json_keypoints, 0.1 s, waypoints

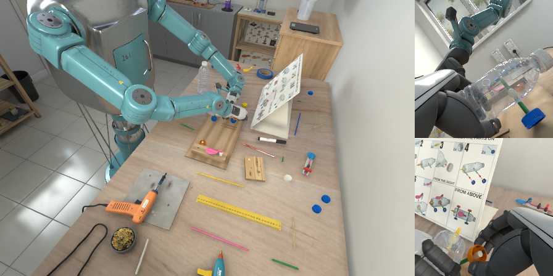R 574 91 857, -14 59 -79, 99 15 -6, 22, tips 14 28 124, 24 65 125, 6 64 125. L 518 126 806, -1 -63 -78, -19 76 -62, 14, tips 21 -32 122, 21 -63 123, 4 -58 123. Base. Camera 666 -668 1471, -19 67 -72, 94 34 7
{"right": {"points": [590.9, 20.6, 952.3, 553.5, 88.3, 858.2, 594.6, 94.7, 855.7], "thumb": [14.3, 27.7, 124.0], "index": [24.5, 64.7, 125.1], "middle": [5.9, 64.1, 124.7]}, "left": {"points": [518.6, 201.3, 898.9, 514.8, 138.8, 795.1, 521.1, 112.8, 816.1], "thumb": [20.8, -31.6, 121.8], "index": [20.5, -63.3, 123.4], "middle": [4.4, -57.7, 122.5]}, "base": [0.0, 0.0, 0.000]}

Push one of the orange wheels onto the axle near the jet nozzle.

{"right": {"points": [590.2, 17.3, 955.6, 560.5, 87.1, 861.7, 587.6, 91.4, 860.3], "thumb": [17.4, 56.8, 113.3], "index": [21.8, 49.6, 120.0], "middle": [5.5, 50.0, 118.7]}, "left": {"points": [518.4, 201.6, 898.7, 515.7, 133.7, 799.2, 519.4, 118.4, 811.6], "thumb": [23.5, -51.9, 114.8], "index": [20.1, -45.9, 117.7], "middle": [4.4, -56.7, 122.0]}, "base": [-0.1, 0.3, 0.000]}
